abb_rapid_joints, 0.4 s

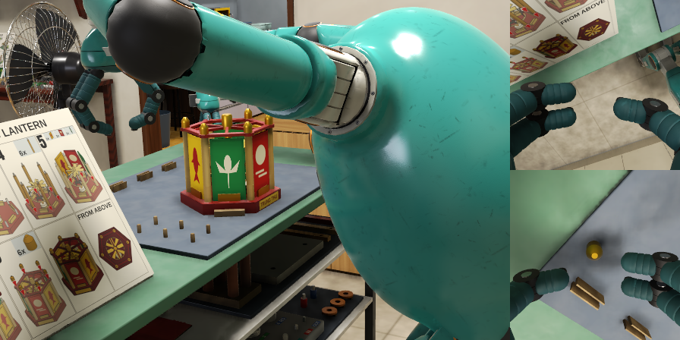R joints 106 59 -81 46 100 -86 -127, 657 -369 49, -3 3 -100, -73 68 4, 41, tips 0 -30 129, 12 28 131, -12 29 131. L joints 131 116 -75 129 -60 104 -73, 326 357 249, 0 1 -100, -48 -88 -1, 29, tips 0 24 130, 12 -23 131, -12 -23 131. Torso joints 383. Base. Camera -325 1108 445, 48 -84 -26, -87 -49 -4
T_ROB_R: MoveAbsJ [106.0,59.1,-80.9,45.7,100.3,-85.8,-127.2], vmax, fine, tool0;
T_ROB_R: g_MoveTo 41.2;
T_ROB_R: Set_thumb [0.0,-29.6,129.3];
T_ROB_R: Set_index [11.5,28.3,131.0];
T_ROB_R: Set_middle [-11.5,29.0,131.0];
T_ROB_L: MoveAbsJ [130.9,115.6,-75.2,129.4,-60.2,103.7,-72.8], vmax, fine, tool0;
T_ROB_L: g_MoveTo 29.3;
T_ROB_L: Set_thumb [0.0,23.6,129.7];
T_ROB_L: Set_index [11.5,-22.9,131.1];
T_ROB_L: Set_middle [-11.5,-22.8,130.8];
Set_torso [383.4];
Set_base [0.0,0.0,0.0];

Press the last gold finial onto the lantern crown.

T_ROB_R: MoveAbsJ [104.7,59.7,-80.7,46.9,100.1,-84.6,-126.9], vmax, fine, tool0;
T_ROB_R: g_MoveTo 30.1;
T_ROB_R: Set_thumb [0.0,-23.6,129.3];
T_ROB_R: Set_index [11.5,23.3,130.0];
T_ROB_R: Set_middle [-11.5,24.0,130.0];
T_ROB_L: Set_thumb [0.0,24.2,129.7];
T_ROB_L: Set_index [11.5,-23.4,131.0];
T_ROB_L: Set_middle [-11.5,-23.4,130.7];
